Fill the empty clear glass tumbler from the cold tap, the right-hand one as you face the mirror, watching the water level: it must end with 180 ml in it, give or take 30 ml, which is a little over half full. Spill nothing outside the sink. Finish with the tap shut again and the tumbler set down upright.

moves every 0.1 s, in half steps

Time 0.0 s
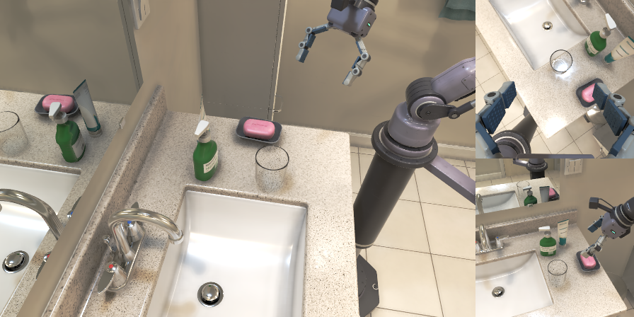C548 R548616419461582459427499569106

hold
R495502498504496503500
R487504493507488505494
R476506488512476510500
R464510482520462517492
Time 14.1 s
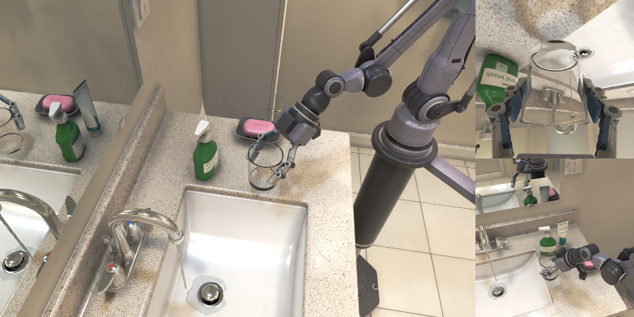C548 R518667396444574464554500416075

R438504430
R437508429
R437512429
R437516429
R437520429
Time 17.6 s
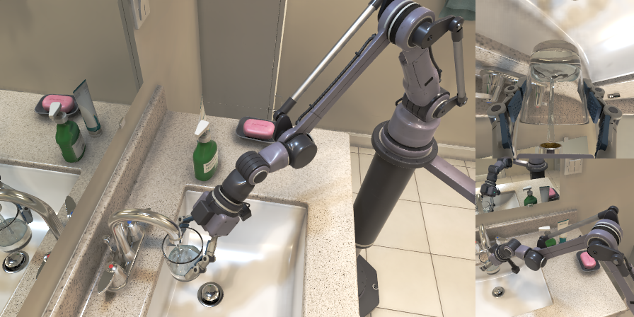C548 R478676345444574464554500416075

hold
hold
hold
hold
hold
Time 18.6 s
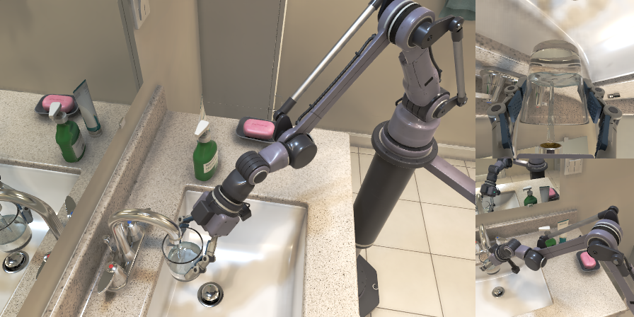C548 R478676345444574464554500416075

hold
hold
hold
hold
hold
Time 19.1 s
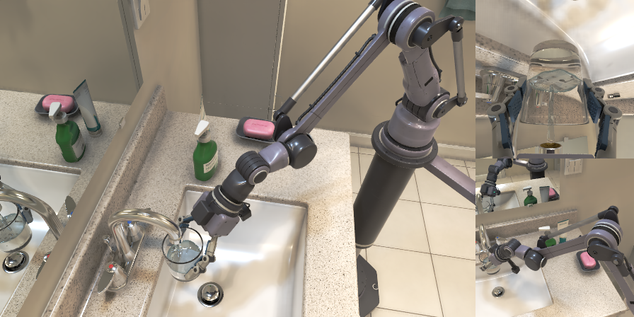C548 R478676345444574464554500416075

hold
hold
hold
hold
hold
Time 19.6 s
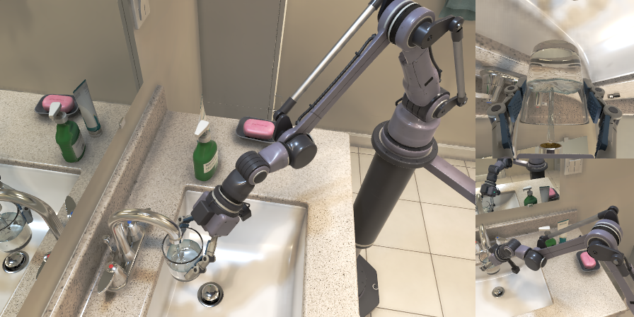C548 R478676345444574464554500416075

hold
hold
hold
hold
hold
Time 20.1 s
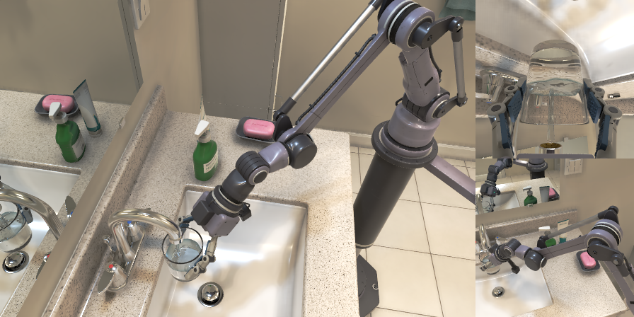C548 R478676345444574464554500416075

hold
hold
hold
hold
hold
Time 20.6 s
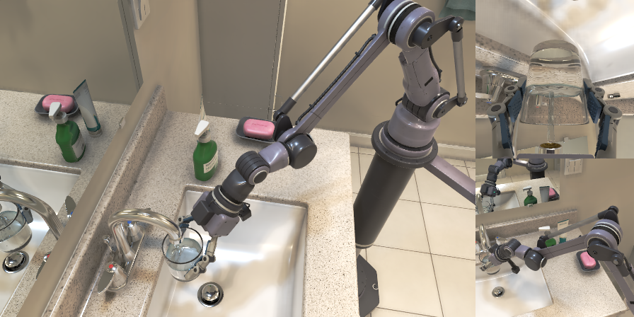C548 R478676345444574464554500416075

hold
hold
hold
R501498502
R507498510
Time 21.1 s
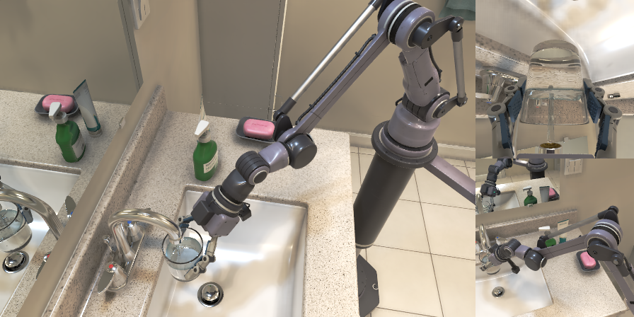C548 R478676345444574464554500416075

R515498521
R526496538
R534496554
R545496567
R556494575
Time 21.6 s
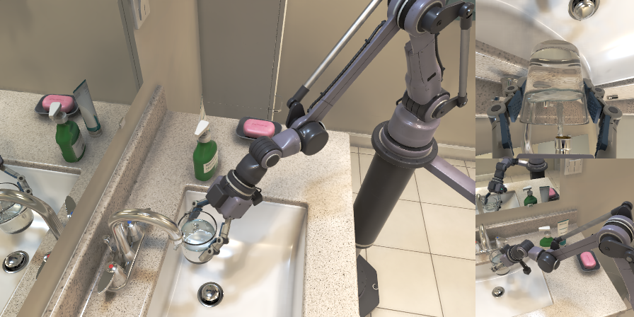C548 R484675355443574464554500416075

R563490580
R564488578
R562488574
R562488574
R564486573
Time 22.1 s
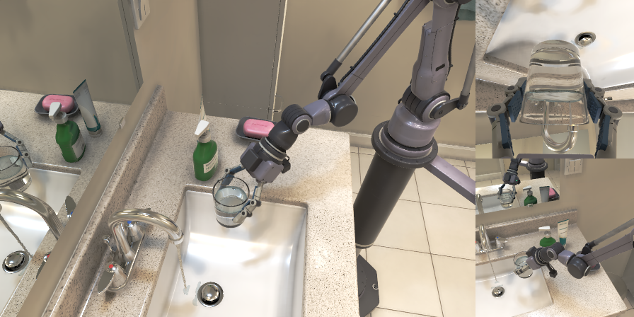C548 R502673378443574464554500416075

R565484572
R565484571
R561486568
R555492560
R546502551
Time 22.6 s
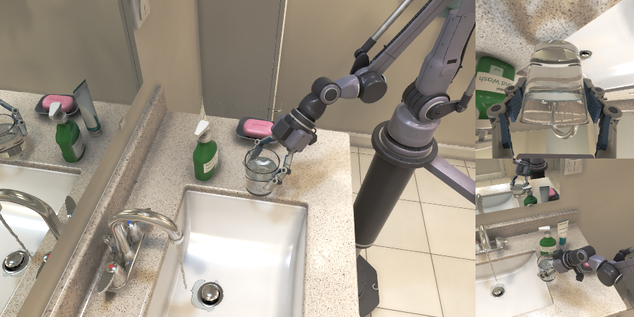C548 R517670395444574463554500416075

R532514538
R522520525
R513522512
R506522504
R501516502
